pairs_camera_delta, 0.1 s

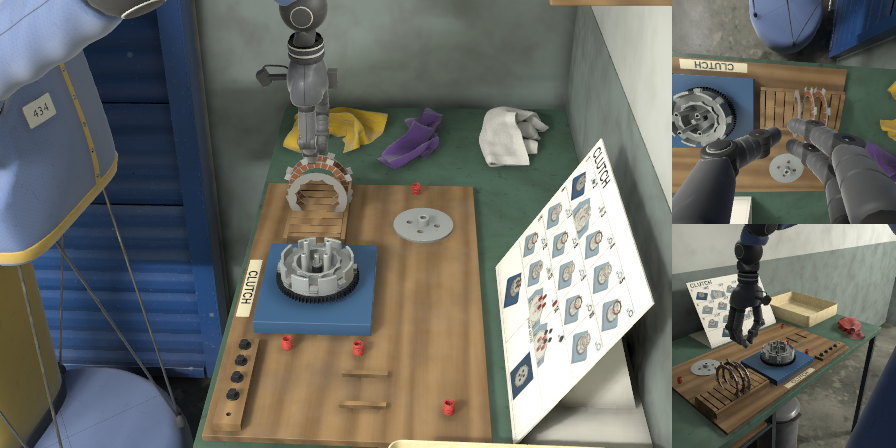R -41 -134 1663, 4 79 61, 8 -61 79, 6, tips 0 -15 177, 15 14 178, -15 14 178. Base. Camera 1805, -3 -83 -56

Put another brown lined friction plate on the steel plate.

position x=+3 y=-20 z=+34 rotation rx=-7.2 ry=+0.0 rz=+0.3 grip=+1 thumb thumb_x=+0 thumb_y=+0 thumb_z=+0 index index_x=+0 index_y=+0 index_z=+0 middle middle_x=+0 middle_y=+1 middle_z=+1 | base forward=+0 left=+0 turn_left=+0.0
